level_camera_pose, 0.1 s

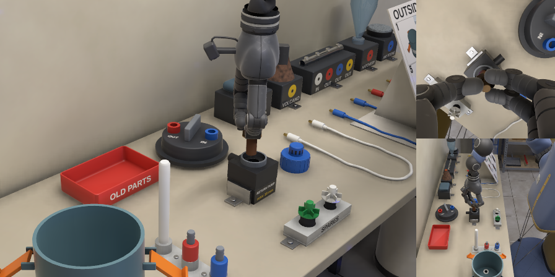R 91 496 996, -1 100 0, -3 0 100, 1, tips 0 -14 158, 15 8 159, -15 10 161. Camera 616, 2 46 89, 100 -4 0
R523624499499600500497500600001t500500500i500500500m500500500

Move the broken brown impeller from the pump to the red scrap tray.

R515621499499600500497500600000t500504498i500498499m500493497
